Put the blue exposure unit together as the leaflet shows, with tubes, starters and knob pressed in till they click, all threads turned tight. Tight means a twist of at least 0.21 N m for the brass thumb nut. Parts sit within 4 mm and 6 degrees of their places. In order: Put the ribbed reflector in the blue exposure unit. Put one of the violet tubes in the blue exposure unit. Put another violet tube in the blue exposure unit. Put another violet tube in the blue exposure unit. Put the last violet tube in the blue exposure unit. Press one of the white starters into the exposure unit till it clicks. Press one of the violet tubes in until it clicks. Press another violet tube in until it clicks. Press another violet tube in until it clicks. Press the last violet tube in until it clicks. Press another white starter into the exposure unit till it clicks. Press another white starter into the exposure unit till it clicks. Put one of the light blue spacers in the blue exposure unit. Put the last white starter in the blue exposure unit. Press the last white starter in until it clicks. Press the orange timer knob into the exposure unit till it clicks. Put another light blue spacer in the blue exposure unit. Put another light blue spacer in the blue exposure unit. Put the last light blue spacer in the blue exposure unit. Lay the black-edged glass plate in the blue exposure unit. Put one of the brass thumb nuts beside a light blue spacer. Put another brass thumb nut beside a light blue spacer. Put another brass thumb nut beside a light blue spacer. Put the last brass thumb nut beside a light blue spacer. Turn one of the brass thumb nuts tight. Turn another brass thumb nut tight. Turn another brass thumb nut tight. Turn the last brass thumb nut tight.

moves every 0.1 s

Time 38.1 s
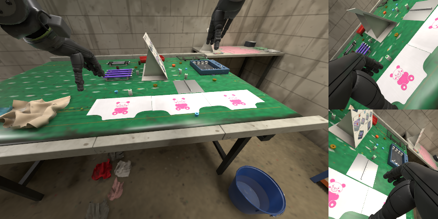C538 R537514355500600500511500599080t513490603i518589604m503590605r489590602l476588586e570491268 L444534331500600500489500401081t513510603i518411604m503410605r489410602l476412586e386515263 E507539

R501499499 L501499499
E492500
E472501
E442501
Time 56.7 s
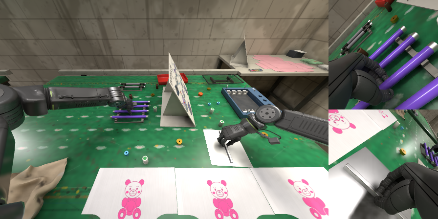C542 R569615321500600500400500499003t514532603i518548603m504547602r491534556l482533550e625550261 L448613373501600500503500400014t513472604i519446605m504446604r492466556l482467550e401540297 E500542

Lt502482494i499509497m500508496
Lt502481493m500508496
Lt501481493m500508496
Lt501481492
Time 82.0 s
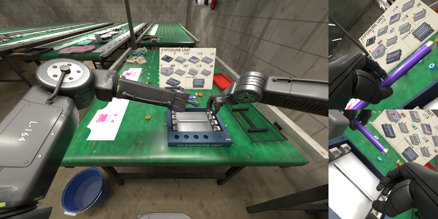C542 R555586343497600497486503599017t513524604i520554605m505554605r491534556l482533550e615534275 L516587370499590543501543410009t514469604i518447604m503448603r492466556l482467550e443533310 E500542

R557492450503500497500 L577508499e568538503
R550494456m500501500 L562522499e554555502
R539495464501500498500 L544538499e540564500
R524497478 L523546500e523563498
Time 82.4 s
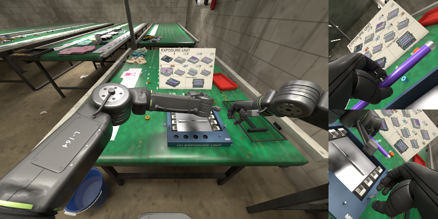C542 R571584330499600500486499599017t513524604i520554605m505554605r491534556l482533550e626546253 L537596370499590543501543410009t514469604i518447604m503448603r492466556l482467550e463549311 E500542

L509544500e511554497
L501530500e502536497
R500500498500500499500 L498515500
hold
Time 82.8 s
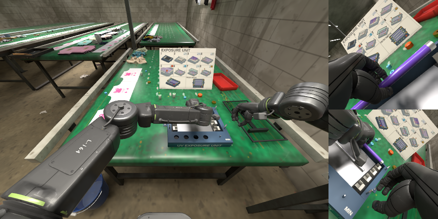C542 R573584328500600500486500599017t513524604i520554605m505555605r491534556l482533550e627549249 L538605370499590544501544410009t514469604i518447604m503448603r492466556l482467550e466563310 E500542

hold
hold
hold
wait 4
L497499499500504499500
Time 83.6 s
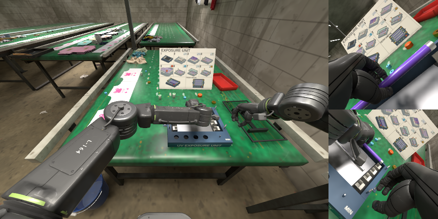C542 R573584328500600500486500599017t513524604i520554605m505555605r491534556l482533550e627549249 L538606370500590544501544410009t514469604i518447604m503448603r492466556l482467550e465563310 E500542

L496499499500507498500e486506503
L496499499500509497500e481509503
L496499499500509496500e482510503
Le487508501
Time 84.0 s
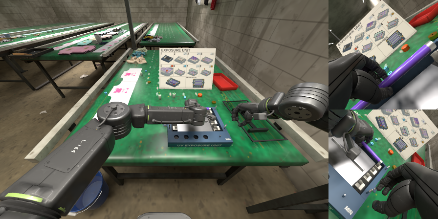C542 R573584328500600500486500599017t513524604i520554605m505555605r491534556l482533550e627549249 L537605370507590544493544410009t514469604i518447604m503448603r492466556l482467550e460565311 E500542

hold
hold
R499499499
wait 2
L499500499
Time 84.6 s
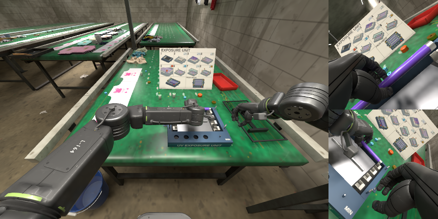C542 R573584328500600500486500599017t513524604i520554605m505555605r491534556l482533550e627549249 L537606370508590543493544410009t514469604i518447604m503448603r492466556l482467550e458566311 E500542

L499502498
L500504497
L500506497e503507499
L500506498e501510498
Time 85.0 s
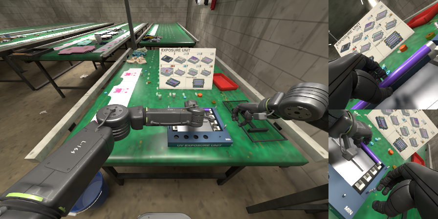C542 R573584328500600500486500599017t513524604i520554605m505555605r491534556l482533550e627549249 L538607370508590543492544411009t514469604i518447604m503448603r492466556l482467550e458567311 E500542

L499507498e501511498
L499506499e502510498
L499507499e502508498
L499507499e501507498
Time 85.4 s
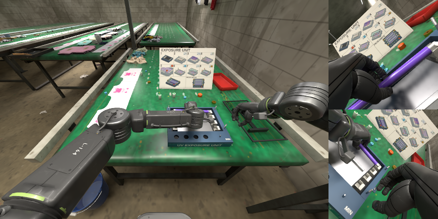C542 R573584328500600500486500599017t513524604i520554605m505555605r491534556l482533550e627549249 L538610370508590543493544410009t514469604i518447604m503448603r492466556l482467550e459570311 E500542

L499506499
L499506499
L499505499
L499505499
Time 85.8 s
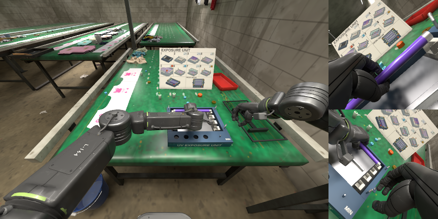C542 R573584328500600500486500599017t513524604i520554605m505555605r491534556l482533550e627549250 L538612370508590543493544410000t514458600i518451603m503454600r492466556l482467550e459572310 E500542

Lt501491496i500505498
Lt501492496i499506498
Li499507497
hold
Li500508497
